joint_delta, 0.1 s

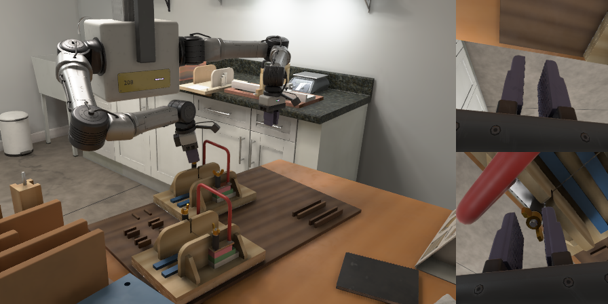R joints 68 17 -95 120 -120 78 42, 340 50 164, 5 24 -97, 88 -47 -7, 23. L joints 94 79 -105 127 84 -81 -126, 378 374 250, 0 0 -100, 9 -100 0, 18. Torso joints 533. Base. Camera 1476 -659 698, -74 56 -36, 60 80 3

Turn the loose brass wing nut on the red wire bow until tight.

R499500501500499501504500 B500500500
